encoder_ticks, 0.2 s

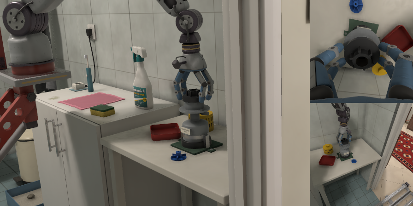R joints 53 52 90 0 38 -157, 567 -497 179, 0 0 -100, -24 97 0, 74, tips 20 -45 146, 18 45 147, -18 45 147, -18 -45 146. Torso joints 553. Base. Camera -301 -1610 525, 52 82 -25, 83 -55 -8
2650,2641,3071,2049,2476,266,74,20,-45,146,18,45,147,-18,45,147,-18,-45,146,553,0,0,2048

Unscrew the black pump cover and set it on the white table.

2650,2642,3069,2050,2481,548,78,19,-47,146,18,47,147,-18,47,147,-18,-47,147,553,0,0,2048
